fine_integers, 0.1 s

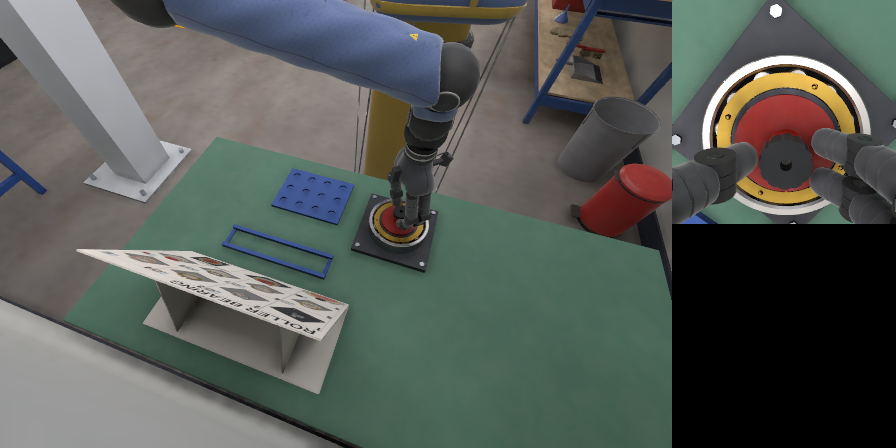R 578 -66 95, 0 -1 -100, 91 41 0, 37, tips 0 -30 176, 15 29 178, -15 30 178. Base. Camera 1048 -172 707, -56 -6 -83, -11 99 0
57807,-6626,9549,17058,26304,-136,3750,0,-3050,17622,1517,2878,17762,-1517,3022,17808,0,0,0

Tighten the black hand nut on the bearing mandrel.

57833,-6772,9523,11724,29074,-104,3890,0,-3100,17651,1517,3063,17761,-1517,2982,17802,-5,0,-1
